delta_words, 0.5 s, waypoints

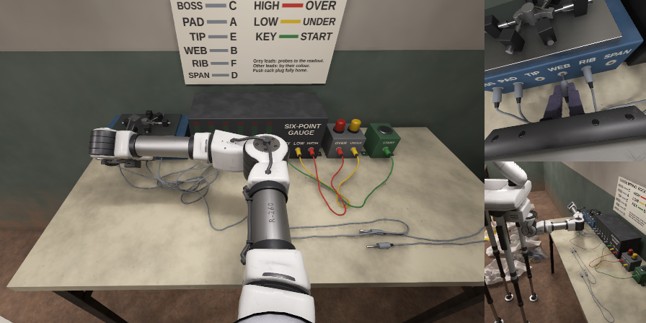R -308 500 553, 0 75 66, 100 0 0, 12. Base. Head 20 44. Camera 1355, 0 69 72, 100 0 0

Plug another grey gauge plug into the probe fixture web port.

R down 2 away 25 tipaway 1 close 12 B500500500
